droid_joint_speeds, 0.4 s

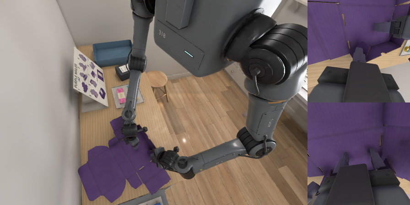R joints 5 4 -49 64 -14 -64 61, 296 -14 15, 0 0 -100, 1 -100 0, 66. L joints -16 26 -24 88 -44 -32 51, 241 134 61, 7 -47 -88, -30 -85 43, 0. Torso joints 702. Base. Camera 423 295 930, -38 -44 -81, -80 60 6

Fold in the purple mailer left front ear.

[0.01, -0.01, 0.00, -0.01, 0.00, 0.00, 0.00, 0.29, -0.10, -0.11, 0.07, 0.07, 0.07, -0.25, 0.33, 1.00, 0.000, 0.000, 0.000, 0.000]
